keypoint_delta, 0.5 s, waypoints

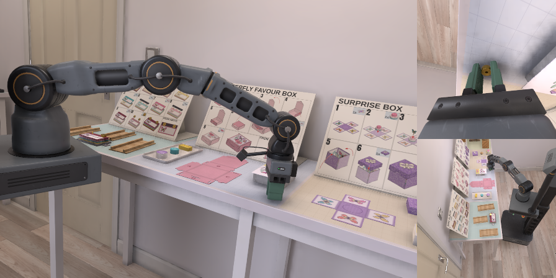R 211 340 849, 0 100 0, 6 0 100, 19. Camera 356, 2 23 97, 100 -9 0

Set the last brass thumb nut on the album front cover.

R484433509511501519506500482
